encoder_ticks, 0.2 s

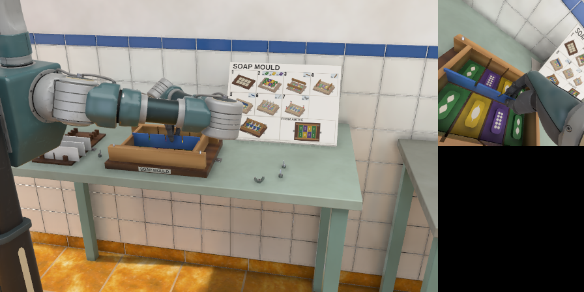R joints 72 55 -84 120 -136 66 -115, 521 -119 75, 1 5 -100, 99 14 1, 0, tips 15 39 124, 25 52 126, 7 55 125, -10 43 56, -22 42 51. Torso joints 703. Base. Camera -636 -881 669, 81 41 -42, 45 -89 -1
2863,2677,1094,3411,501,2801,737,0,15,39,124,25,52,126,7,55,125,-10,43,56,-22,42,51,703,0,0,2048

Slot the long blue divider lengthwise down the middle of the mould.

2850,2674,1088,3403,485,2791,740,0,18,51,120,22,46,123,6,50,123,-10,42,56,-21,42,51,703,0,0,2048
